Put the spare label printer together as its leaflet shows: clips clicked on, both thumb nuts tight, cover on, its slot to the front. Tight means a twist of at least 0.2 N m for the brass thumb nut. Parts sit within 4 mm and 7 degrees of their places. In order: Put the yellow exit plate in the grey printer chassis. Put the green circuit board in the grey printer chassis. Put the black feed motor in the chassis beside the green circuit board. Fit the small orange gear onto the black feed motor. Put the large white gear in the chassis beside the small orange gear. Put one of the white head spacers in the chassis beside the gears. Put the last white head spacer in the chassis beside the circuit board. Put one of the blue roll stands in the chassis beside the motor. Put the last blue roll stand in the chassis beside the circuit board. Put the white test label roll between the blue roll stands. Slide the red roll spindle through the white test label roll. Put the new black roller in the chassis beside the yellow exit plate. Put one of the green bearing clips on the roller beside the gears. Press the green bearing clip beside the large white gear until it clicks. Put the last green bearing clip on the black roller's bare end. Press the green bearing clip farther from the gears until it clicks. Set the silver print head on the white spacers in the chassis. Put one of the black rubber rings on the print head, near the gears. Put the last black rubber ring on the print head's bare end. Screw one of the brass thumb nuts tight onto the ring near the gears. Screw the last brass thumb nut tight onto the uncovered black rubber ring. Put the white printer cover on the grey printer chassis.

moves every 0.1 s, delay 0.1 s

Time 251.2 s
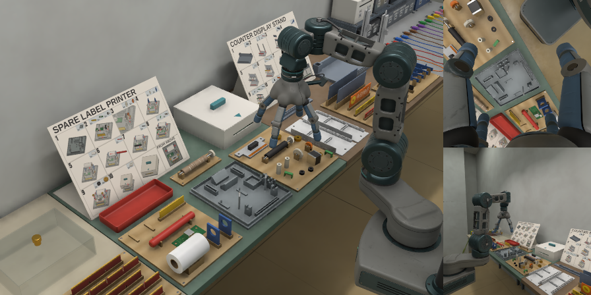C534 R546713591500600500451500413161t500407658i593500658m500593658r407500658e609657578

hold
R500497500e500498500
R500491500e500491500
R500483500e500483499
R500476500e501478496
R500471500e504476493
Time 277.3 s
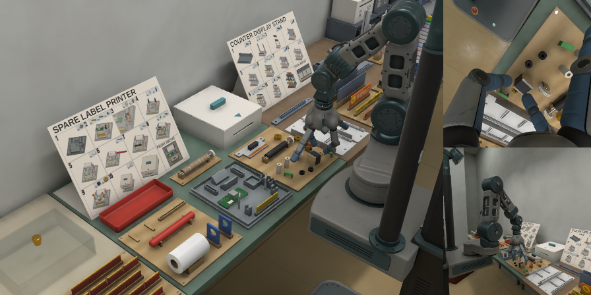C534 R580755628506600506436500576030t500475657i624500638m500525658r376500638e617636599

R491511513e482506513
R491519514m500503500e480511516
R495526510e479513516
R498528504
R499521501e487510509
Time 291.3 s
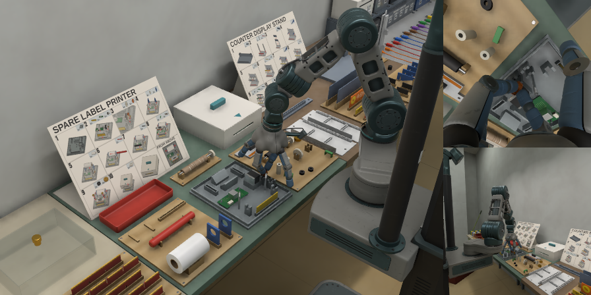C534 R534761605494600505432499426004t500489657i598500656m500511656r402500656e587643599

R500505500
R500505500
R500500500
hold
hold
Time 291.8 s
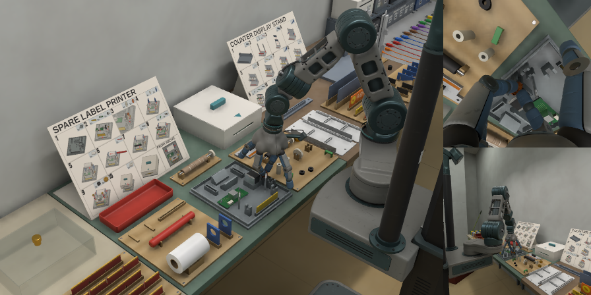C534 R534762605494600505432499426004t500489657i598500656m500511656r402500656e586643599

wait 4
R500501500
R500502500
R500504500
R500506500
R500500500
hold
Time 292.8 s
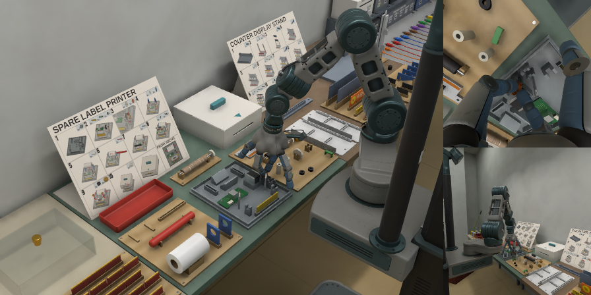C534 R534762605493600505432499426004t500489657i598500656m500511656r402500656e586643599

hold
hold
hold
hold
R499499500
R499498500
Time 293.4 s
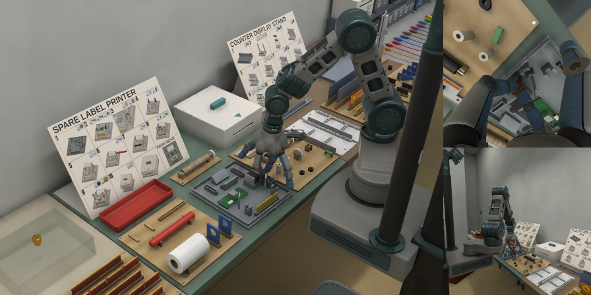C534 R534762605494600505432499426004t500489657i598500656m500512656r402500656e586643599

R500496500
R500495500
R500495500
hold
R500498500
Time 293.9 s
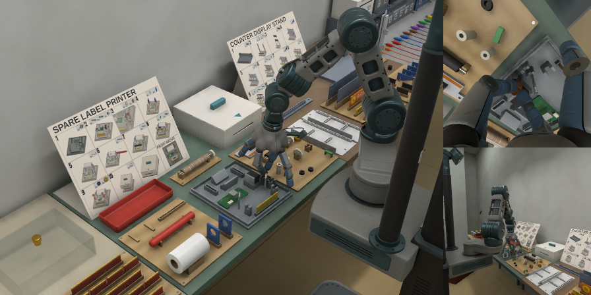C534 R534760605494600505432499426004t500489657i598500656m500512656r402500656e587642599

hold
R500500500
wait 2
R501501500
R502503501500499499500
R502505501
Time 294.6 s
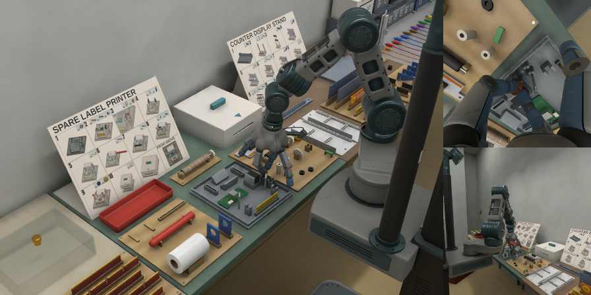C534 R534760605494600505432499426004t500489657i598500656m500512656r402500656e587642599

R500505500
R500505500
R500506500
R500506500
R500505500
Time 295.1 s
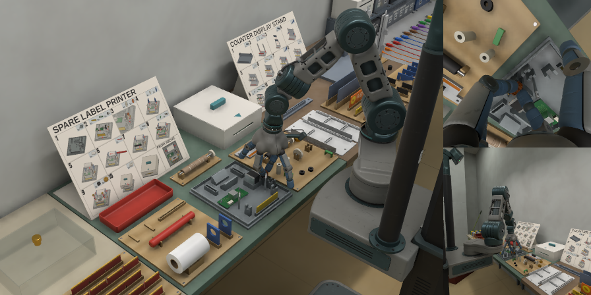C534 R535763605495600505433500426004t500489657i598500656m500512656r402500656e585643600

R500505500
R499506500
R499506500
R500505500
R500500500
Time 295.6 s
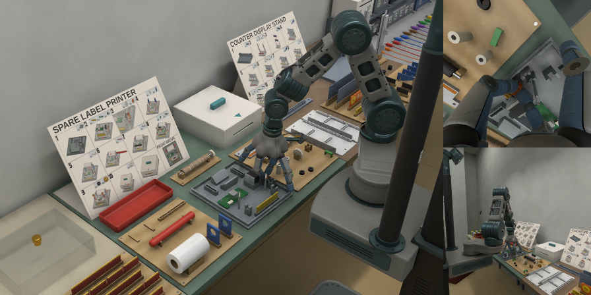C534 R535766605495600505433500426004t500489657i598500656m500512656r402500656e583644600

hold
hold
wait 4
Rt500511494i504500498m500484490r496500498
Rt500503498i515500492m500493496r487500492
Rt500495500i517500490m500503500r479500486
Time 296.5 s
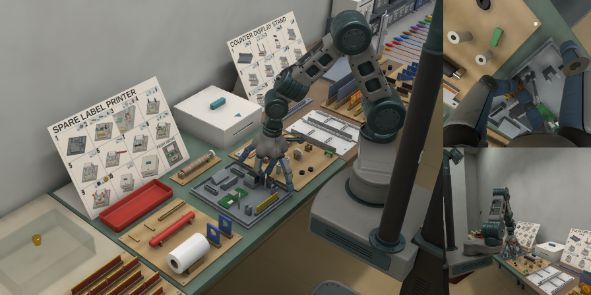C534 R535766605495600505433500426004t500489657i598500655m500512656r401500656e583644600

Rt500494501i519500487m500506501r481500487
Rt500494501i514500489m500507502r488500491
Ri510500492m500506502r492500493
R500493501t500499500m500505501
R501485502m500504501
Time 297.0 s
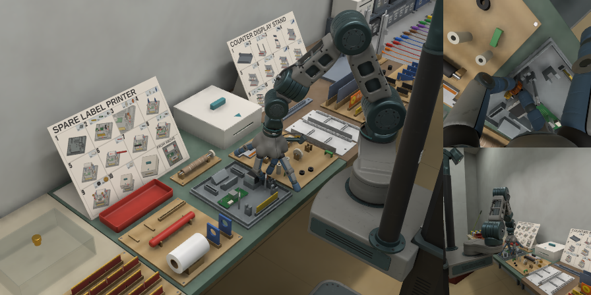C534 R535766605495600505433500426016t500482657i622500640m500517657r379500640e583644600

R511480512501500501500r499500499
R524480527502499502500m500500501
R534485538502499503500m500498500
R537493542503499503500
R537499542503500503500m500498499
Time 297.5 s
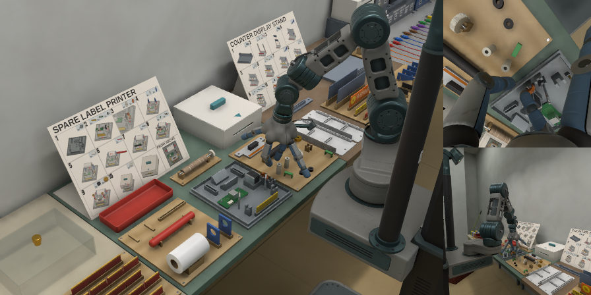C534 R543757615491599507434499425019t500482657i624500638m500520658r376500638e597640601

R537501542503500502500
R532501534502500502500
R522502523502500501500
R511502513
hold
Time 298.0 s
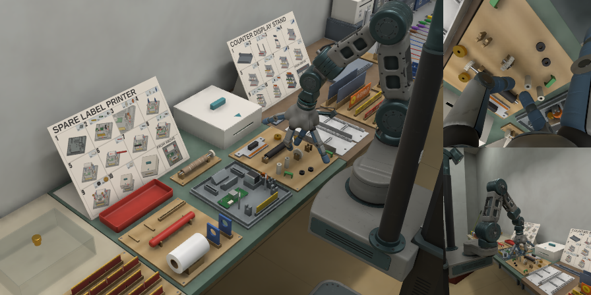C534 R560757634487599510434499424017t500482657i624500638m500518657r376500638e610638603

R500500501500500500500
hold
Rt500498500m500503500
R502501502
R506501504t500498500m500502500
R512506506500501500500
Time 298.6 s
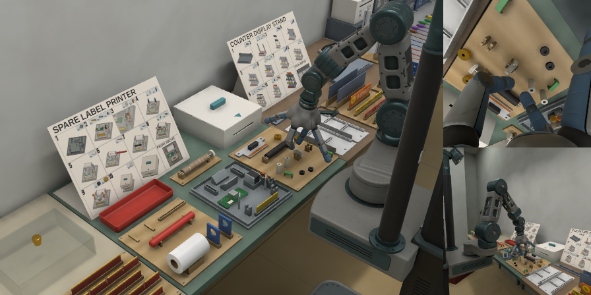C534 R561757635487599511435500424020t500481657i624500638m500520657r376500638e610639604

R515512508
R512518506
R506522503
R502519501501500500500e493511506
R500512500
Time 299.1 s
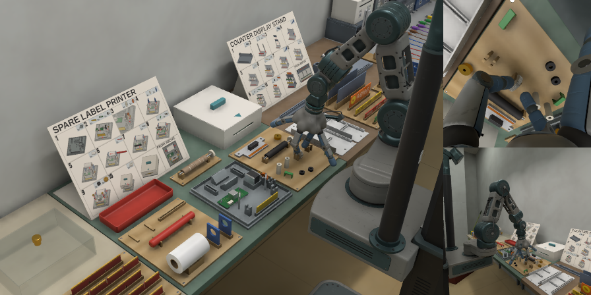C534 R567766638487599511434500425022t500480657i624500638m500520657r376500638e607642608

R501504499
hold
hold
R500500500
Rt500502500m500498500
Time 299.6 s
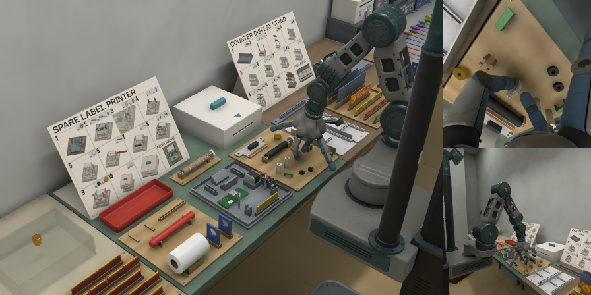C534 R567768638487598512434500425022t500480657i624500638m500520657r376500638e607643608

Rt500505500m500495500
hold
Rt500505500m500495500
Rt500505500m500495500
Rt500501500m500495500
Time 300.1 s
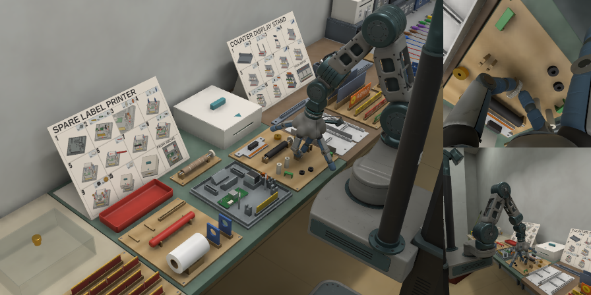C534 R567768638487598512434500425011t500485658i624500638m500515657r376500638e607643608

Rt500499500m500495500
Rt500506497i499500501m500493496r501500501
Rt500509496i496500503m500490494r503500503
R500499500t500509496i495500505m500490494r504500504
R500496500i493500506m500489494r506500505
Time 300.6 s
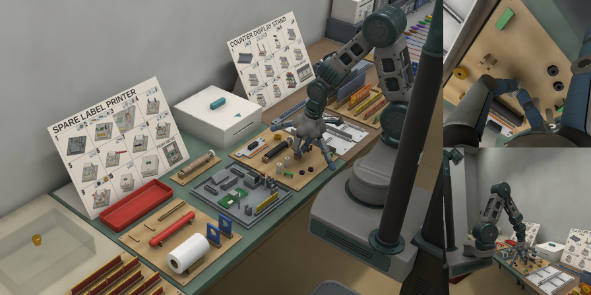C534 R567768638487598512434500425004t500488657i623500639m500511657r377500639e607643608

R499487498t500508496i493500505m500487493r507500505
R498475496t500507497i493500505m500489494r507500505
R490467484i493500505m500490494r507500505
R479464468500501500500t500508496i493500505m500488493r507500505
R470472455t500510495i493500505m500486492r507500505
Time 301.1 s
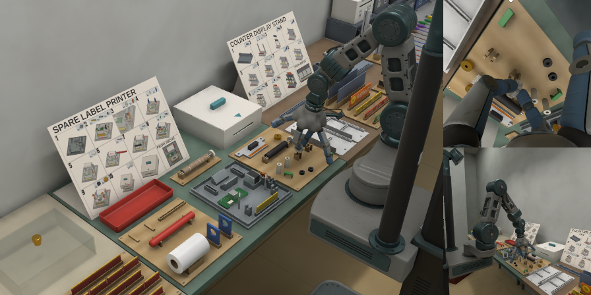C534 R565758635487598512434500425004t500488657i613500647m500511657r386500646e613639602

R466485447t500511494i493500504m500483490r507500504
R464496444499501500500t500513493i494500504m500481489r507500504e480499493
R464501444t500514492i495500503m500479487r508500504
R470511451i496500502r507500504
R476522463i499500500r506500503
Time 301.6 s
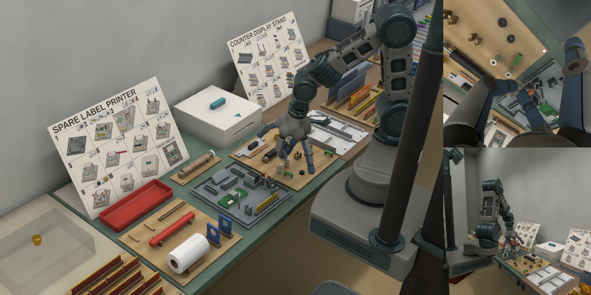C534 R548751609487598512432500427004t500489657i603500654m500511657r397500653e609638596

R486522479t500515492i499500500
R495514492500500500500i498500501
R500506499i496500502
R500502501t500512494m500483490
Rt500507496i497500501m500489494r501500501
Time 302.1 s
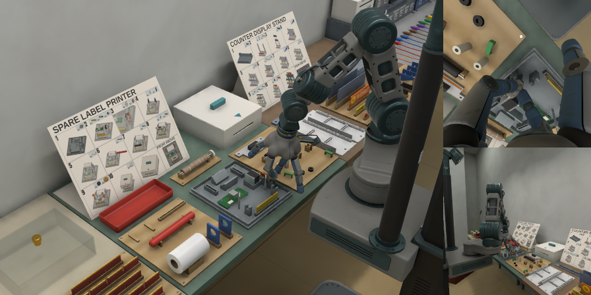C534 R541759598488598513432501427004t500489657i600500655m500511657r403500656e596640594

Rt500506497m500491495
R500500500
R500501500
R501503501499500501500r500500499
R501504502
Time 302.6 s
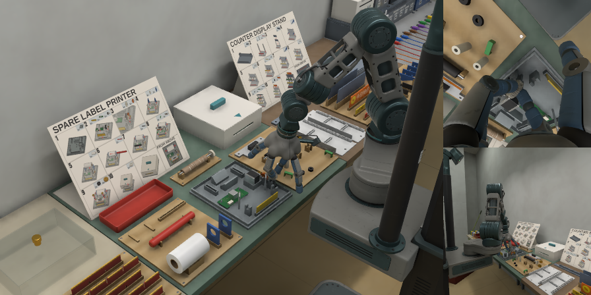C534 R541759598487598512432500427004t500489657i597500656m500511657r404500657e596640594

R500505501
R500505500
R500505500
R500504500500501500500
R500505500
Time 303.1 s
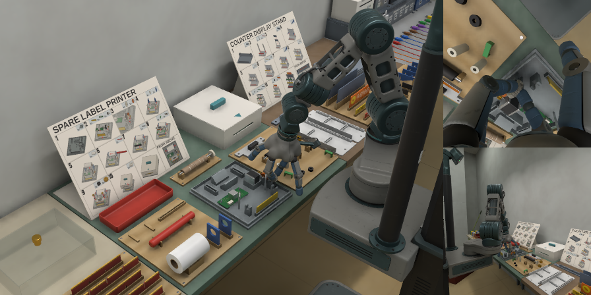C534 R541762599487598511432499427004t500489657i597500656m500511657r403500656e594641594

R500505500
R500505500
R500505500
R500505500
R500505500
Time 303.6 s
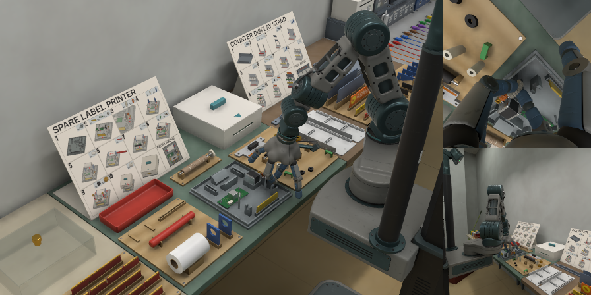C534 R541765599487598512431499427004t500489657i597500656m500511657r403500656e592642594

R500505500
Ri501500500m500490495r499500500
R500500500t500509495m500487493
hold
hold
hold
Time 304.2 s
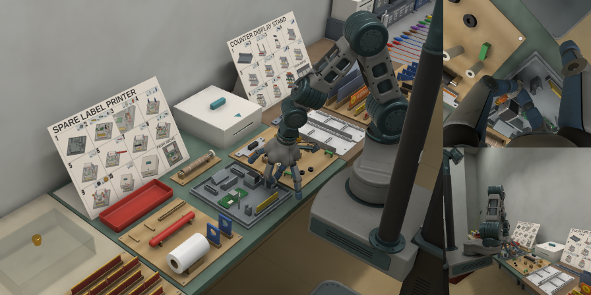C534 R541766599487598512431499427004t500489657i598500656m500511657r402500655e591642594

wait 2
Rt500505497m500493496
Rt500501500m500499500
Rt500498500m500502500
Rt500496500m500504500
Rt500496500m500504500
hold
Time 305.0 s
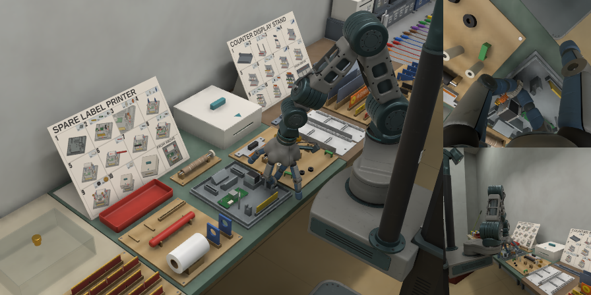C534 R541766599487598512431500427010t500486657i598500656m500514657r402500655e591642594

Rt500498500i508500496r492500496
Ri515500491m500501500r483500490
R500496500t500499500i515500491m500501500r482500489
R500488500500499500500i514500490r484500489
R502481507500493499500i513500490r489500492
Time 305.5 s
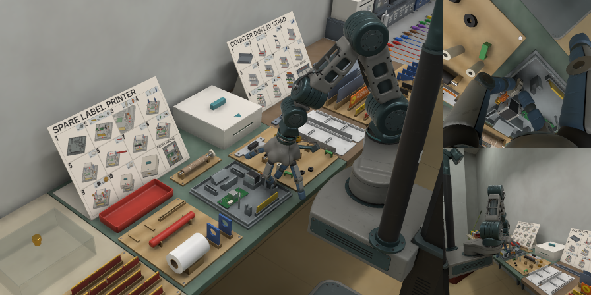C534 R541764599487598512432499427015t500483657i612500648m500517657r386500646e591642594

R506477520499482497500i510500492r493500494
R509480533498472496500r496500496
R511489541498467496500
R510498539498470497500i501500499
R507502530499480498500
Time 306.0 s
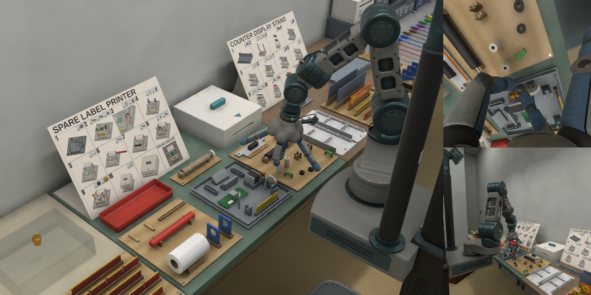C534 R545756613489599504467500405015t500483657i623500639m500517657r377500639e601639600

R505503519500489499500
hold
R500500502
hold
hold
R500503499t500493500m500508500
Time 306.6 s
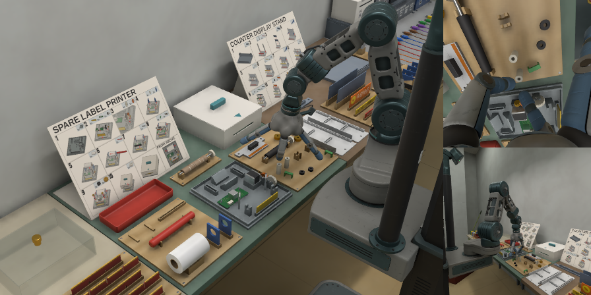C534 R547757620490599502481500402015t500483657i624500638m500517657r377500639e601639603

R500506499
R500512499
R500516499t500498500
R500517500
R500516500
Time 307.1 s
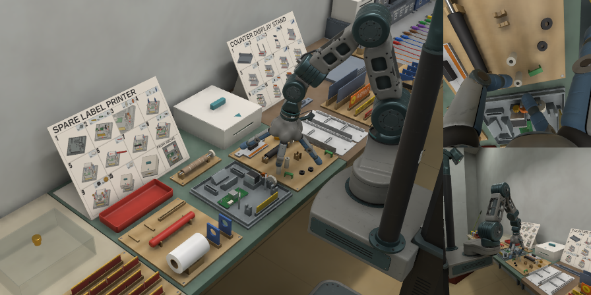C534 R547762619490599502481500402030t500476657i624500638m500525657r377500639e598641604

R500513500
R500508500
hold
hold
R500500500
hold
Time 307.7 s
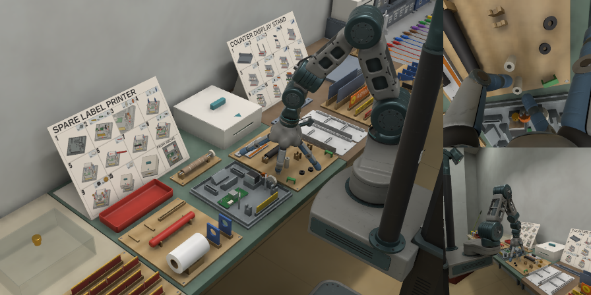C534 R547767619490599502481500402030t500476657i624500638m500525657r377500639e593643606

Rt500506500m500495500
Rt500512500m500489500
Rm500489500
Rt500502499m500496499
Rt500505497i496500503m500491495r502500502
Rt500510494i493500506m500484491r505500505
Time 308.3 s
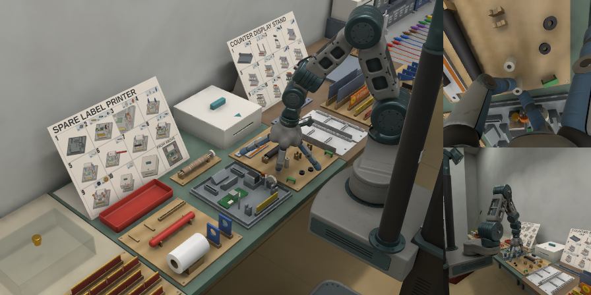C534 R547767619490599502481500402013t500485657i624500638m500516657r377500639e593643606

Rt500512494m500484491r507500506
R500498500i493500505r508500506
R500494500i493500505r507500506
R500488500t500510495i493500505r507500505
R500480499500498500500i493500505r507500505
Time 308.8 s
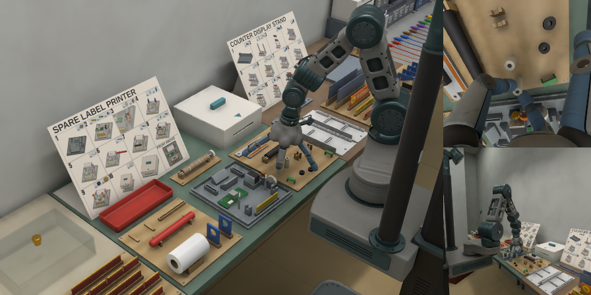C534 R547765619490599502481500402010t500486656i613500647m500515656r386500647e594642606

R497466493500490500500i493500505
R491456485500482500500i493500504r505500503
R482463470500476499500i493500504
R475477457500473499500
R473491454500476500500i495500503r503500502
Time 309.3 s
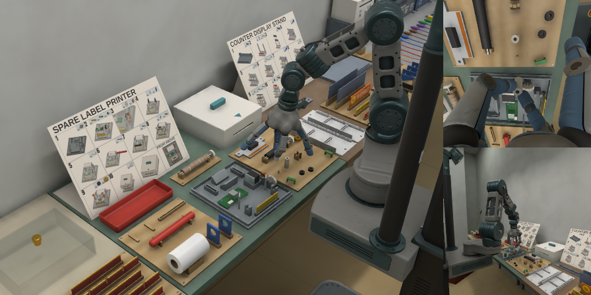C534 R542748610490599499509500400010t500486656i603500653m500515656r394500652e604638601

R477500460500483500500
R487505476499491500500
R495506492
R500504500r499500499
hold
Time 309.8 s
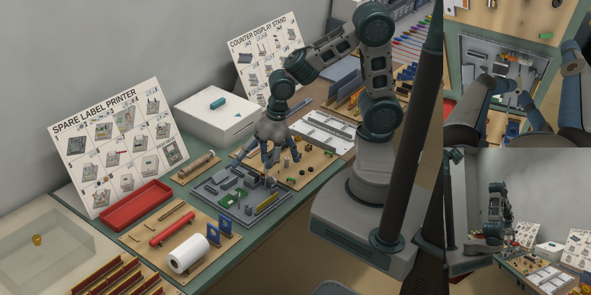C534 R534748597490599497530500404010t500486656i599500656m500515656r397500654e597638599

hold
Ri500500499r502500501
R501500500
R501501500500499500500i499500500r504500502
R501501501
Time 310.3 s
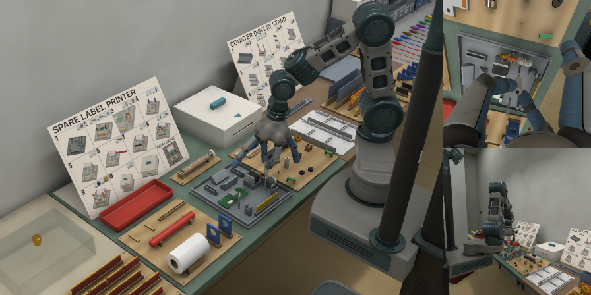C534 R534749597490599496530500404010t500486656i599500655m500515656r397500654e597638599

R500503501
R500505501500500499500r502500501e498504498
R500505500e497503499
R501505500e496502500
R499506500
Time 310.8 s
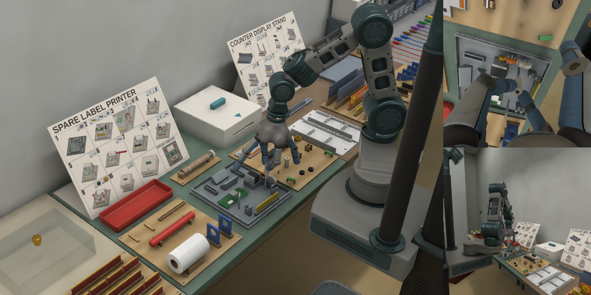C534 R535751597491600496531499405010t500486656i598500656m500515656r400500655e595639599

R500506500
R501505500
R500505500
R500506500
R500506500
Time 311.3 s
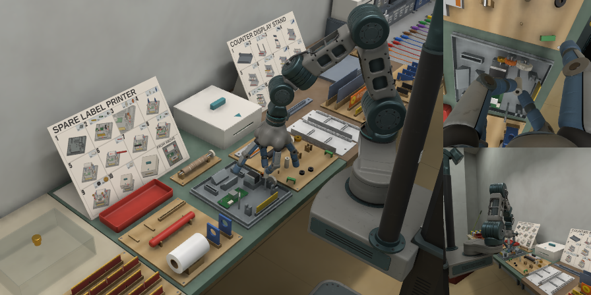C534 R534754597491600496530499405010t500486656i598500656m500515656r401500655e593640599

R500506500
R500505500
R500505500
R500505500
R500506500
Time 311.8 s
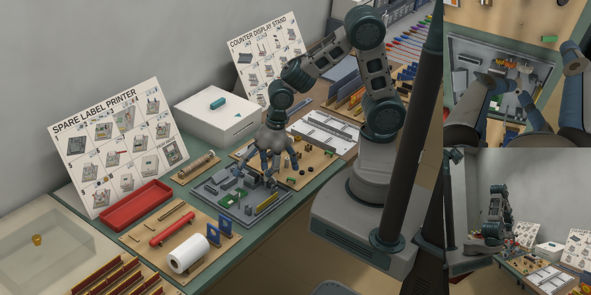C534 R534757597491600496530499405010t500486656i598500656m500515656r401500655e591640599

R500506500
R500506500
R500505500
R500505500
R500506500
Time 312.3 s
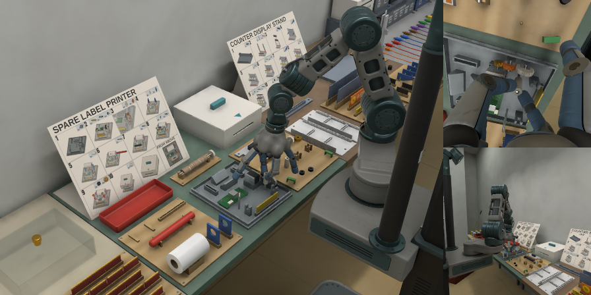C534 R534760597491600496530499405010t500486656i598500656m500515656r401500655e589641599

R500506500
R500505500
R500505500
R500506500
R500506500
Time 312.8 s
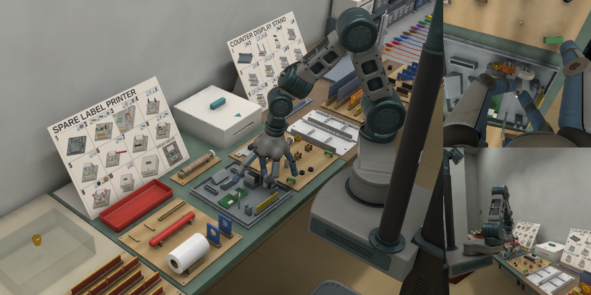C534 R534763597491600496530499405010t500486656i598500656m500515656r401500655e586642599

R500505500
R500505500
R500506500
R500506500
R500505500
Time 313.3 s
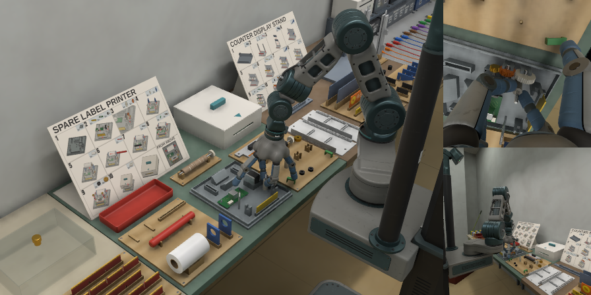C534 R534766597491600496530499405010t500486656i598500656m500515656r401500655e584643599

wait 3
Rt500505498m500492496
Rt500500501m500501500
Rt500498500m500502500
Rt500497500m500502500
hold
Rm500501500
R500495501t500497501
R500485501t500496501
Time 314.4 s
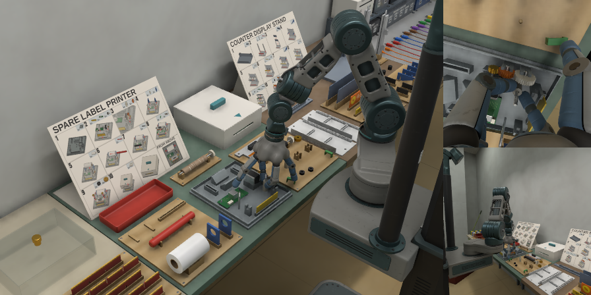C534 R534767597491600496530499405012t500486656i598500656m500517656r401500655e583644599

R503468506501501500500m500501500
R509454513501501498500t500498500i508500496r493500496
R517456527501502496500i515500492m500501500r485500491
R526470542501503495500t500499501i515500491m500501501r482500489
R532491550502503495500t500499501i514500490m500501501r486500490
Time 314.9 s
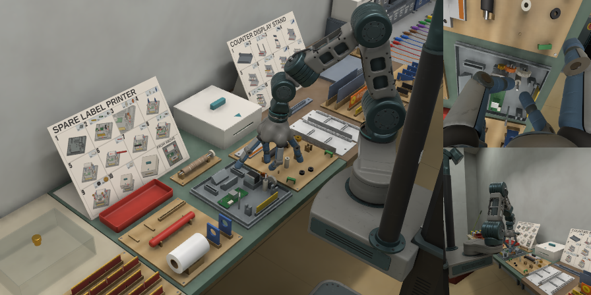C534 R539749605493600498528500404018t500482657i608500651m500518656r391500650e601638601

R534509551502503495500i512500491m500501501r490500492
R527521540501502496500t500499500i510500492r493500494
R515524523501501497500
R505519508r497500497e490507506
R501509502
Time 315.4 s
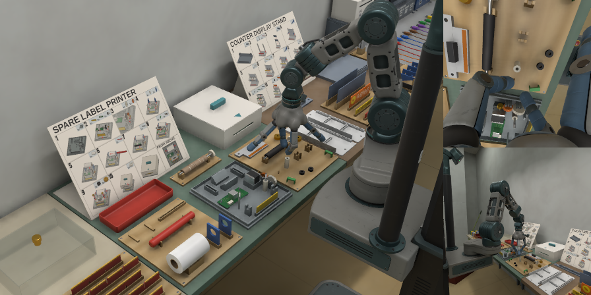C534 R552754624500600499525499403021t500480657i623500639m500520658r378500640e600639605

Ri501500499
hold
R500500499500501500500
R500500499
hold
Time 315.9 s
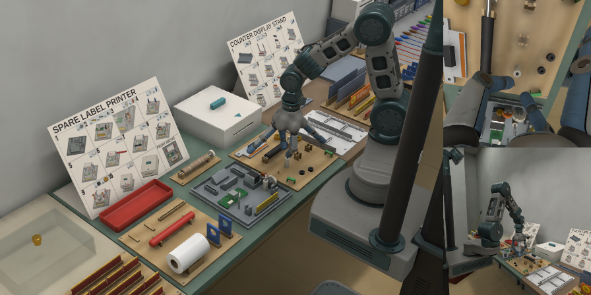C534 R552757625500600500524500403021t500480657i624500638m500520658r376500638e599640605

R501501502t500496500m500505500
R502503504
R504507506
R504514508
R503519506t500499500
